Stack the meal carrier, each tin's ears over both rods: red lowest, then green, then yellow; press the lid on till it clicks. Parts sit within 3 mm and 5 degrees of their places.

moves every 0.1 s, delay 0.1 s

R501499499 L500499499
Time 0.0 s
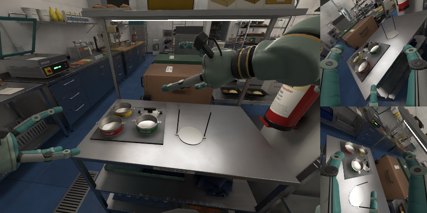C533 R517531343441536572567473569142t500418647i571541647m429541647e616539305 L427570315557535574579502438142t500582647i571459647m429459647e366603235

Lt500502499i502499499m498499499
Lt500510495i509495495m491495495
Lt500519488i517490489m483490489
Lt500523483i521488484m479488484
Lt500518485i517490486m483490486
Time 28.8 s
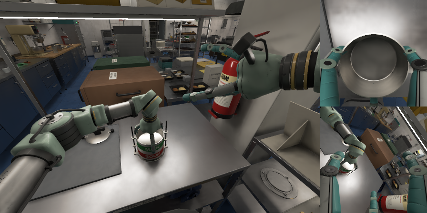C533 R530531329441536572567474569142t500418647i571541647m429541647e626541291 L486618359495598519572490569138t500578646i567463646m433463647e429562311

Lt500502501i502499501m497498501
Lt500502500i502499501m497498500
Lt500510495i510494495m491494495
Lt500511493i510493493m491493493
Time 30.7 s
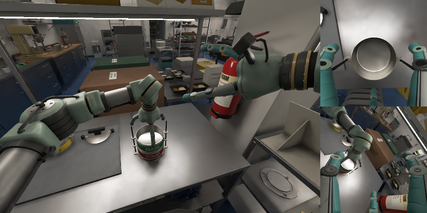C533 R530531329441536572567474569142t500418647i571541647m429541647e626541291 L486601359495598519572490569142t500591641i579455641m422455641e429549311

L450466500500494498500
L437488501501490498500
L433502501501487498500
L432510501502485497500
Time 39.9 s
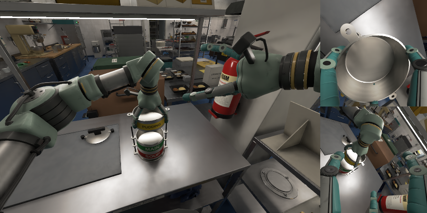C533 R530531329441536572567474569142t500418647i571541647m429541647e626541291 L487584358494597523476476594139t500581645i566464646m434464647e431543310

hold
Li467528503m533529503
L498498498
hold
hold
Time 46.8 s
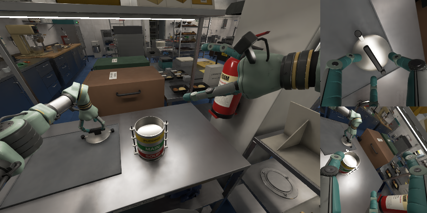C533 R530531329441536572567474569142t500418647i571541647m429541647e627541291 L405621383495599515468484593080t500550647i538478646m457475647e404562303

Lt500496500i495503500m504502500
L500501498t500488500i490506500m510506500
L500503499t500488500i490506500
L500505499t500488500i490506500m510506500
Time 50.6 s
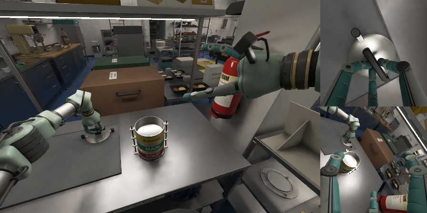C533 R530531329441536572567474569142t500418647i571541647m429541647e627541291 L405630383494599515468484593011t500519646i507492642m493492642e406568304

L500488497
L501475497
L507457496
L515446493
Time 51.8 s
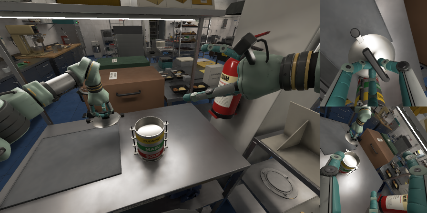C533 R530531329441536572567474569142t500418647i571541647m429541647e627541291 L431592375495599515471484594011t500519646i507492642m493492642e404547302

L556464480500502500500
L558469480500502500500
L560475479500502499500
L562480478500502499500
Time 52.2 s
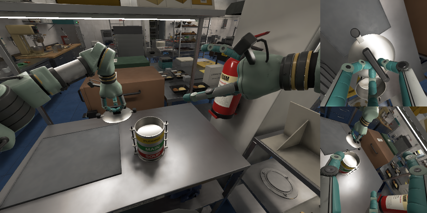C533 R530531329441536572567474569142t500418647i571541647m429541647e627541291 L450580369495599515473484595011t500519646i507492642m493492642e411538304

L563487478500503499500
L563491477e537498510
L560498479500502500500
L555504480
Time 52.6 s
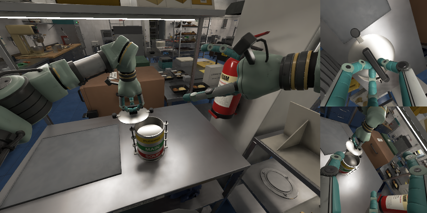C533 R530531329441536572567474569142t500418647i571541647m429541647e627541291 L472576362496599515475484596011t500519646i507492642m493492642e421535306

L543509484
L531511488
L517509493
hold
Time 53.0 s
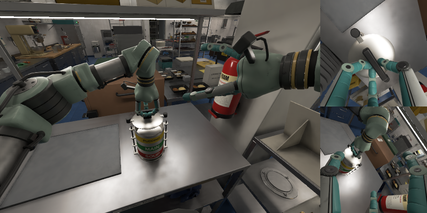C533 R530531329441536572567474569142t500418647i571541647m429541647e626541291 L486579357496599515476484596011t500519646i507492642m493492642e431536309

hold
L499498498
hold
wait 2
L498498499
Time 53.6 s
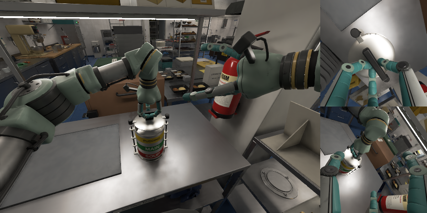C533 R530531329441536572567474569142t500418647i571541647m429541647e626541291 L487580357496599515476484596011t500519646i507492642m493492642e432537309

hold
hold
hold
hold
L499504500502500500500
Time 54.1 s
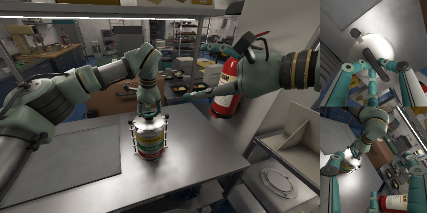C533 R530531329441536572567474569142t500418647i571541647m429541647e626541291 L487580357496599515476484596011t500519646i507492642m493492642e432537309

L498511502504501500500
L498516502
L498515500
L499514499
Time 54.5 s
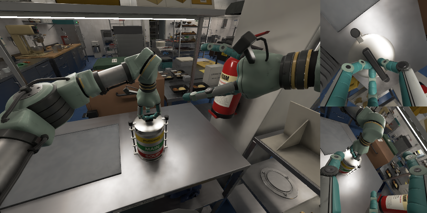C533 R530531329441536572567474569142t500418647i571541647m429541647e626541291 L487584358496598518477481595011t500519646i507492642m493492642e431540310

L499513498
hold
L499504498
hold
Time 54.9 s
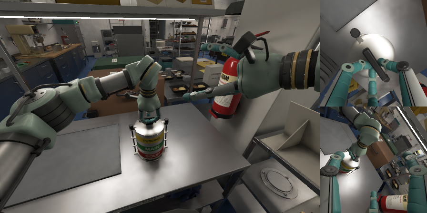C533 R530531329441536572567474569142t500418647i571541647m429541647e626541291 L487589358496598519477481595011t500519646i507492642m493492642e430544310

hold
L499500498t500481490i486512489m514512489
L499502499t500473483i478517480m522517480
L499505499t500472482i477517479m523517479
L499507499t500471482i477518479m523518479
L499510498
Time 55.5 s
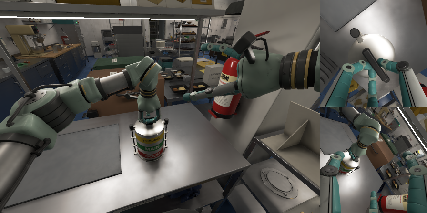C533 R530531329441536572567474569142t500418647i571541647m429541647e626541291 L487589358496598519477481595008t500518645i505492641m494492641e430544311

L499512498
L499513499
L499514499
hold
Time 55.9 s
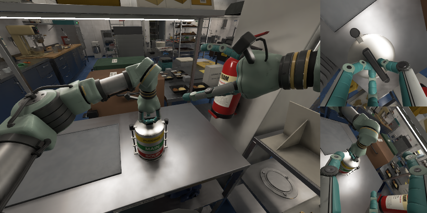C533 R530531329441536572567473569142t500418647i571541647m429541647e626541292 L487590359496598520477480595008t500518645i505493641m495493641e430545311

L499512498
L499506499
L499500499
L499495499
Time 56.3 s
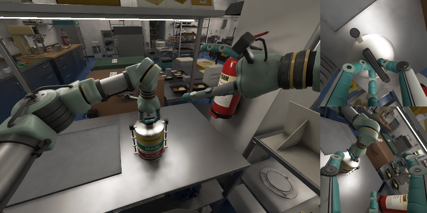C533 R530531330441536572567473569142t500418647i571541647m429541647e626541292 L487590359496598520477480595008t500518645i505493640m495493641e430545311

L499492498
L499492498
Lm523518479
hold
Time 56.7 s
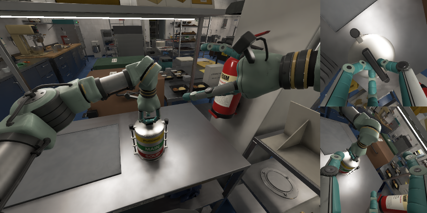C534 R530531329441536572567474569142t500418647i571541647m429541647e626541291 L487589358496598518477481596008t500517645i505492641m495492641e430544310

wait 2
L499495497t500472483i477517479m523517479
L499496497t500479489i484513487m516513487
L499497497t500497498i503502500m497502500
Lt500509501i517494505m484494505
Lt500511501i518493505m482493505
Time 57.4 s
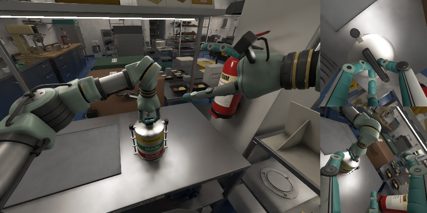C534 R530531329441536572567474569142t500418647i571541647m429541647e626541291 L487589358496598519477481595010t500518646i505491642m494492642e430544310

Lt500511501i519493504m481494504
Lt500505500i509497501m491498501
Lt500501500i503500500m497500500
Lt500498500i500501500
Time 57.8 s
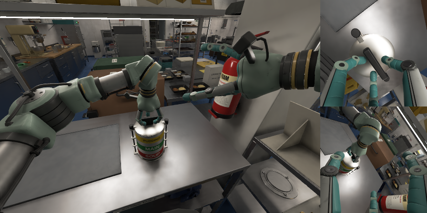C533 R530531329441536572567474569142t500418647i571541647m429541647e626541291 L487589358496598519477481595043t500530647i525485646m475485647e430543310

L500497498t500504500i504498500m496497500
L500487498t500513500i512494500m489493500
L499474497501500500500t500521500i519490500m482489500
L496461490506500498500t500519500i517490500m483490500e491483495
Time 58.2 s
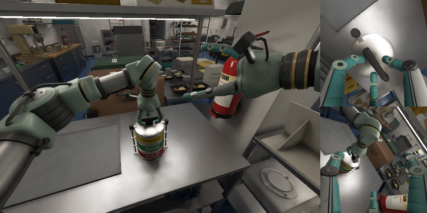C533 R530531329441536572567474569142t500418647i571541647m429541647e626541291 L487588358496598519477481595046t500531647i527484646m473484647e430543310

L493455480512501495500t500512500
L489460468517502492500
L486469459520503491500
L484478454521503490500
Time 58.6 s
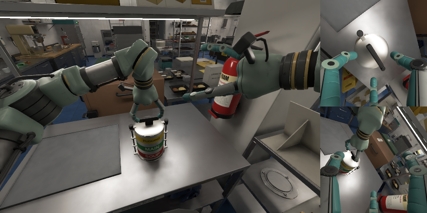C533 R530531329441536572567474569142t500418647i571541647m429541647e626541291 L485575353501596529477472593089t500553647i545474647m455474647e423537308

L484483453521503490500
L485486453520503491500
L487487455518502492500
L488488460514502493500
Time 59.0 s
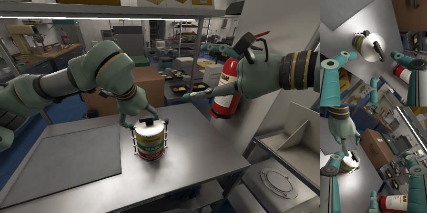C533 R530531329441536572567473569142t500418647i571541647m429541647e627541291 L481568339513584552475452584090t500553647i546473646m454473647e407540303

L490490468511501495500
L493494479506501497500
hold
hold
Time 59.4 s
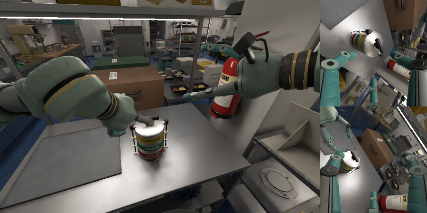C533 R530531329441536572567474569142t500418647i571541647m429541647e627541291 L478564328519574564473441576090t500553647i546473646m454473647e400540299

hold
hold
hold
hold
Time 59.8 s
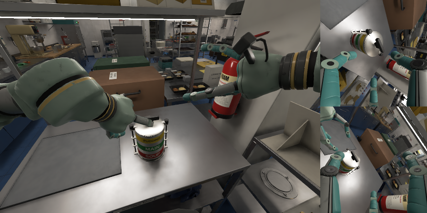C533 R530531329441536572567474569142t500418647i571541647m429541647e627541291 L478564327519574564473441576090t500553647i546473646m454473647e400540299

hold
hold
hold
hold
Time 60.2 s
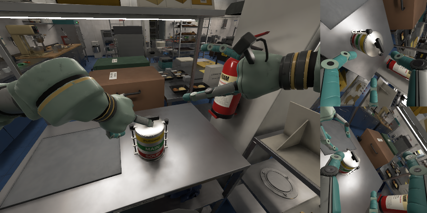C533 R530531329441536572567474569142t500418647i571541647m429541647e627541291 L478564327519574564473441576090t500553647i546473646m454473647e400540299

hold
hold
hold
hold
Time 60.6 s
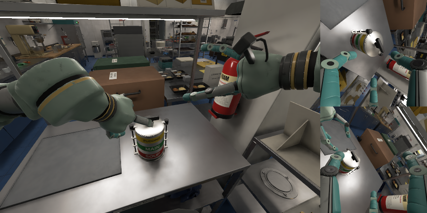C533 R530531329441536572567474569142t500418647i571541647m429541647e627541291 L478564327519574564473441576090t500553647i546473646m454473647e400540299

done
